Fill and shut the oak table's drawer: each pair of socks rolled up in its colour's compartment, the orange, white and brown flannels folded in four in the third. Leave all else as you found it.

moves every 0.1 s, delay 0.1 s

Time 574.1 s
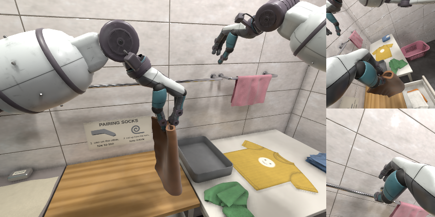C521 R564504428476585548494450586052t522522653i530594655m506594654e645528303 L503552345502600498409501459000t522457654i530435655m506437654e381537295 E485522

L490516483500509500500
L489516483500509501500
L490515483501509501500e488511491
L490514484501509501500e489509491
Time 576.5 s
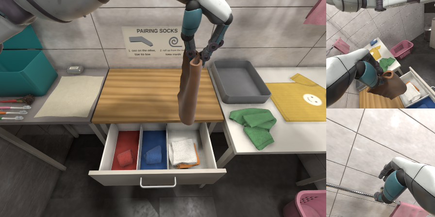C551 R612493411489585552516450585052t522522653i530594655m506594654e659517269 L524552337500600500400500503000t523457654i530435655m506437654e393536324 E500552

hold
hold
hold
hold
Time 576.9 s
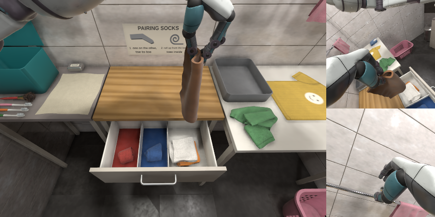C551 R612493411489585552516450585052t522522653i530594655m506594654e659517269 L524552337500600500400500503000t523457654i530435655m506437654e393535324 E500552

hold
hold
hold
hold
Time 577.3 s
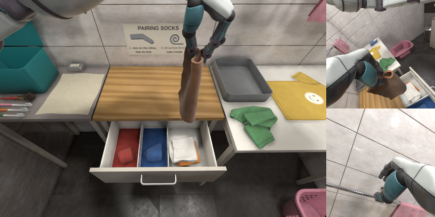C551 R612493411489585552516450585052t522522653i530594655m506594654e659517269 L524552337500600500400500503000t523457654i530435655m506437654e393535324 E500552

L499506498500501500500
L498512496500502500500
L496520495500503500500
L494524494500504500500
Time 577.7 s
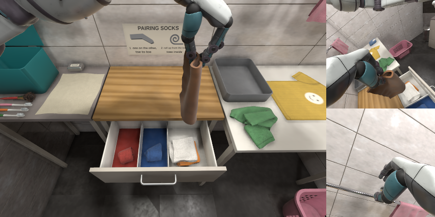C551 R612493411489585552516450585052t522522653i530594655m506594654e659517269 L523556336500600500400500506000t523457654i530435655m506437654e391539324 E500552

L494527492500505500500
L494527491500504500500e493514495
L495527492500504500500e493513495
L495527492500504500500e492515494
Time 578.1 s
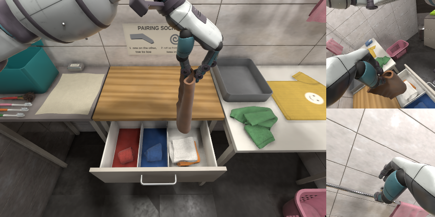C551 R612493410489585552516450585052t522522653i530594655m506594654e659517269 L521568332500600500401500512000t523457654i530435655m506437654e388545321 E500552

L494527492500505500500e493516494
L494527492499505500500
L495528492499504500500
L495527493500504500500
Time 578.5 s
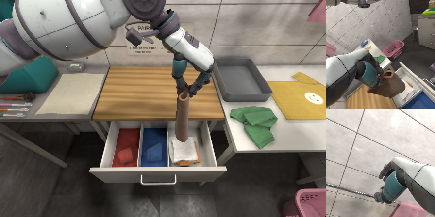C551 R612493411489585552516450585052t522522653i530594655m506594654e660517269 L518579329500600500402500518000t523457654i530435655m506437654e385553319 E500552

L496527493500504501500
L496528494500503501500
L497528496500502500500e495513494
L498528497500502500500e495513494
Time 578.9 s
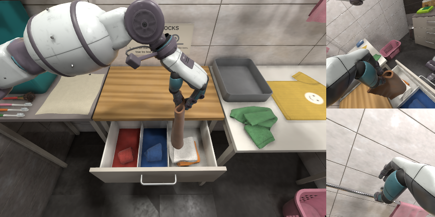C551 R612493411489585552516450585052t522522653i530594655m506594654e659517269 L517592326500600500403500523000t523457654i530435655m506437654e383559316 E500552

L499528498500502500500e497514495
L499530499500502500500e498515495
L499529499
L499528499500501500500
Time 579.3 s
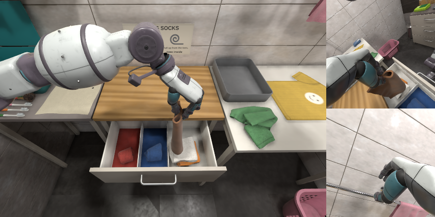C551 R612493411489585552516450585052t522522653i530594655m506594654e659517269 L516603326500600500403500525000t523457654i530435655m506437654e383565314 E500552

L499528498500502500500
L499527498
L499523499
L500517499500501500500
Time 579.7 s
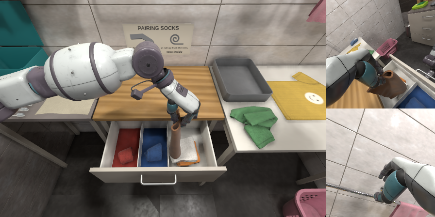C551 R612493411489585552516450585052t522522653i530594655m506594654e659517269 L516615325500600499404500527000t523457654i530435655m506437654e382571312 E500552

L500508500
L500503500
L500500500501500500500
hold
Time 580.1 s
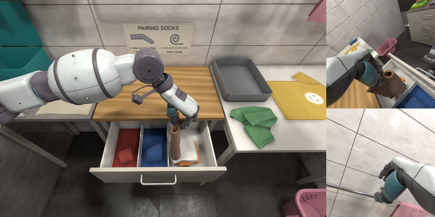C551 R612493411489585552516450585052t522522653i530594655m506594654e659517269 L516617325500600500404500527000t523457654i530435655m506437654e382573311 E500552

hold
hold
hold
hold
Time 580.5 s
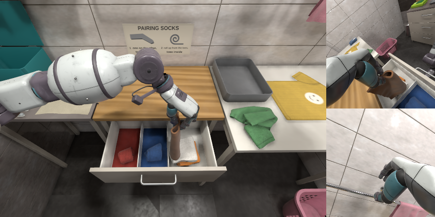C551 R612493411489585552516450585052t522522653i530594655m506594654e659517269 L516617325500600500404500527000t523457654i530435655m506437654e382573311 E500552

hold
hold
hold
hold
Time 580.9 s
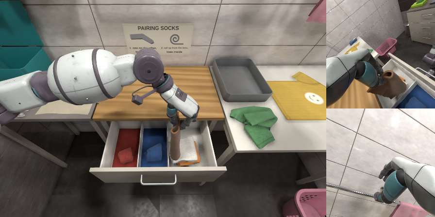C551 R612493411489585552516450585052t522522653i530594655m506594654e659517269 L516617325500600500404500527000t523457654i530435655m506437654e382573312 E500552

hold
L499502500
L498504500
L496507500
L496508500e496500497
L499508500
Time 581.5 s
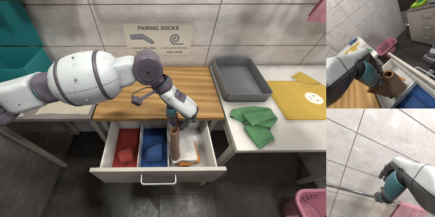C551 R612493411489585552516450585052t522522653i530594655m506594654e659517269 L515619325500600500404500527000t523457654i530435655m506437654e381573310 E500552

L503506501500499500500
L507505500
L509504500500499500500
L511503500500498500500
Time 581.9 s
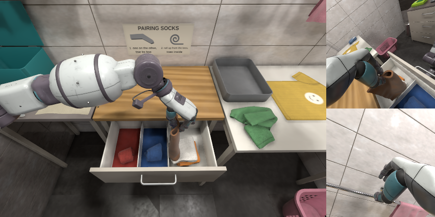C551 R612493411489585552516450585052t522522653i530594655m506594654e659517269 L517622325500600500403500526000t523457654i530435655m506437654e383575311 E500552

L511503500
L511502499500499500500
L510503500500498500500
L511503500
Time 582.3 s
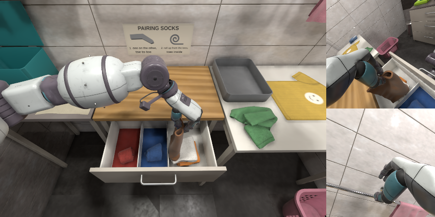C551 R612493411489585552516450585052t522522653i530594655m506594654e659517269 L521623325500600500403500524000t523457654i530435655m506437654e387576313 E500552

L511503500501498499500
L510503500501498499500
L510504500500497500500
L510505500500497500500
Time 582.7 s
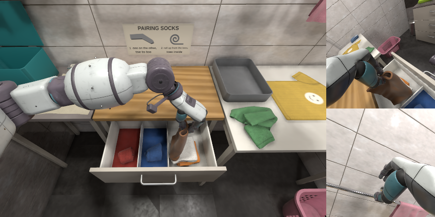C551 R612493411489585552516450585052t522522653i530594655m506594654e660517269 L526624325500600500402500520000t523457654i530435655m506437654e390578314 E500552

L510505500500497500500
L510505501500496500500e507501504
L510505501500496500500
L509505500500497500500
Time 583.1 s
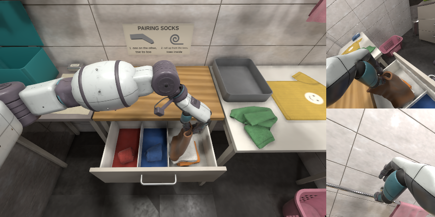C551 R612493411489585552516450585052t522522653i530594655m506594654e659517269 L530626325500600500401500515000t523457654i530435655m506437654e393578316 E500552

L509506500501497499500
L509506500501497499500
L508507500500496500500
L507508500500496500500
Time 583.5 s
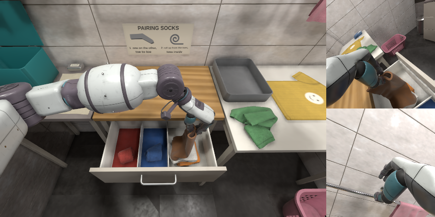C551 R612493410489585552516450585052t522522653i530594655m506594654e659517269 L533629325500600500401500511000t522457654i530435655m506437654e396581316 E500552

L507509500500497500500
L507509500500497500500
L507508500500497500500
L505507500501497500500
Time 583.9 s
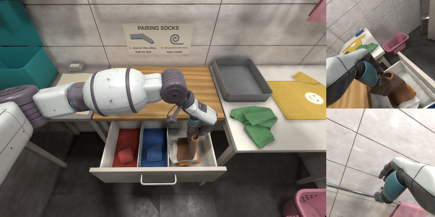C551 R612493410489585552516450585052t522522653i530594655m506594654e659517269 L536632325500600499400500506000t522457654i530435655m506437654e398584316 E500552

L504505501501498500500
hold
hold
hold
